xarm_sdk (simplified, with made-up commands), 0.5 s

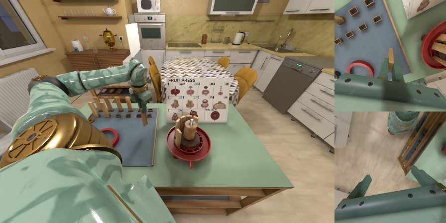R 389 -271 378, 0 0 -100, 0 100 0, 110. L 332 503 185, 0 1 -100, 21 -98 -1, 11. Base. Head 50 40. Camera 132 65 564, 49 59 -64, 76 -64 0
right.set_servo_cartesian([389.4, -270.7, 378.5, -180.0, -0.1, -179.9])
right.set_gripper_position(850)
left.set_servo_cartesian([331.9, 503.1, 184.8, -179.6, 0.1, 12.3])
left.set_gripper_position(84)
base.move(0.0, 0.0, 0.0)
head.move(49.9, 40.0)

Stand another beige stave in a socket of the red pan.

right.set_servo_cartesian([389.8, -270.8, 378.3, -180.0, -0.1, -179.9])
left.set_servo_cartesian([367.4, 396.7, 195.5, -179.8, 0.4, 34.4])
left.set_gripper_position(0)
base.move(0.1, 0.0, 0.0)
